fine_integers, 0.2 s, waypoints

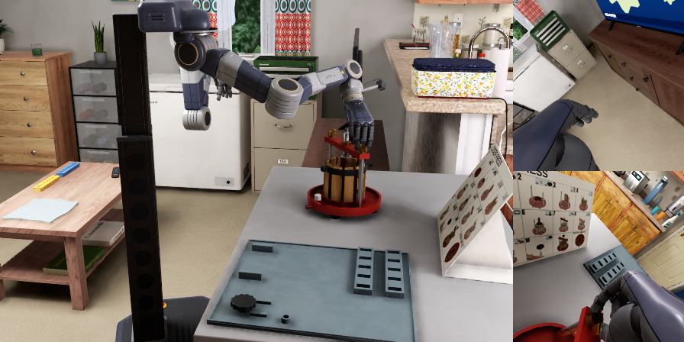R 572 -315 233, 2 -1 -100, 1 -100 1, 0, tips -2 39 120, 21 57 124, 7 45 63, -10 43 56, -22 42 51. L 239 450 254, -1 -9 -100, -48 -87 9, 96, tips 15 12 123, 21 -106 124, 4 -106 125, -13 -107 122, -28 -104 102. Base. Camera -34 -1899 715, 16 93 -32, 98 -17 -1
57156,-31508,23257,31352,158,357,0,-183,3870,12028,2057,5688,12425,675,4462,6301,-1025,4301,5585,-2202,4201,5076,23922,44996,25440,29550,-7506,276,9600,1509,1202,12308,2108,-10568,12423,401,-10621,12530,-1251,-10690,12154,-2812,-10438,10221,0,0,0

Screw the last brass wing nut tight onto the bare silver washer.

56743,-31558,23322,31100,4370,74,0,-222,3702,12035,2108,5850,12425,675,4445,6276,-1078,4278,5531,-2159,4198,5067,23787,44985,25469,29554,-7512,293,9600,1509,1199,12309,2107,-10566,12423,401,-10619,12530,-1251,-10690,12154,-2812,-10438,10222,14,0,0
